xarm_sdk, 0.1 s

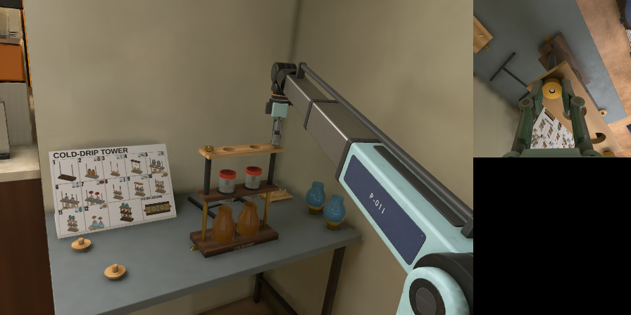R 829 -253 1130, 0 0 -100, -85 53 0, 27. Camera -78 466 1433, 81 -50 -32, -50 -86 9
arm.set_servo_cartesian([829.3, -253.1, 1129.8, 179.9, 0.0, -122.2])
arm.set_gripper_position(238)

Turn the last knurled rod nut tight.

arm.set_servo_cartesian([829.4, -253.1, 1130.8, 179.9, 0.0, -157.2])
arm.set_gripper_position(0)
